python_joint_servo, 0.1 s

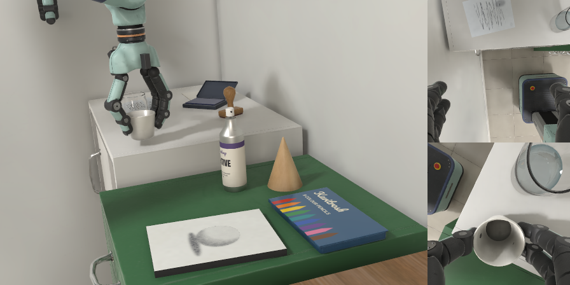R joints -24 68 15 53 -58 88 -7, 673 120 853, 0 0 -100, 90 43 0, 49, tips 0 -38 176, 15 35 178, -15 33 178. L joints 6 12 -11 83 -46 96 46, 519 476 1083, 0 0 -100, 0 -100 0, 152, tips 0 92 177, 15 -91 178, -15 -91 178. Torso joints 423. Camera 505 -1023 1154, 26 92 -30, 95 -30 -7
right.servo_j([-0.420, 1.183, 0.258, 0.927, -1.006, 1.534, -0.123])
right.gripper.move(0.049)
right.move_thumb(0.000, -0.038, 0.176)
right.move_index(0.015, 0.035, 0.178)
right.move_middle(-0.015, 0.033, 0.178)
left.servo_j([0.099, 0.208, -0.200, 1.444, -0.805, 1.674, 0.809])
left.gripper.move(0.152)
left.move_thumb(0.000, 0.092, 0.177)
left.move_index(0.015, -0.091, 0.178)
left.move_middle(-0.015, -0.091, 0.178)
torso.move(0.423)

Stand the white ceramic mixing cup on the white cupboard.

right.servo_j([-0.417, 1.187, 0.258, 0.926, -1.005, 1.528, -0.122])
right.gripper.move(0.035)
right.move_thumb(0.000, -0.013, 0.169)
right.move_index(0.015, 0.016, 0.173)
right.move_middle(-0.015, 0.016, 0.174)
